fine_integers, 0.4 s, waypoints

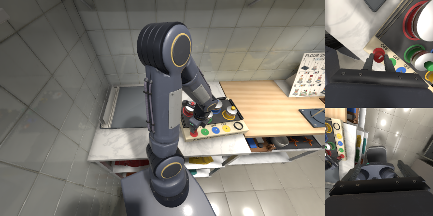R 369 -80 463, 0 0 -100, 0 -100 0, 110. L 287 323 101, -1 0 -100, 92 39 -1, 30. Base. Head 68 52. Camera 0 70 717, 23 57 -79, 93 -37 0
36911,-7962,46328,31407,1,-32,11000,28728,32266,10105,-17268,-26152,52,3031,0,0,0,11864,9089

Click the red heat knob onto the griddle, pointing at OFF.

36822,-7951,46353,31413,5,-17,11000,29006,31568,9612,-16574,-26590,70,2070,21,34,-8,11842,9082
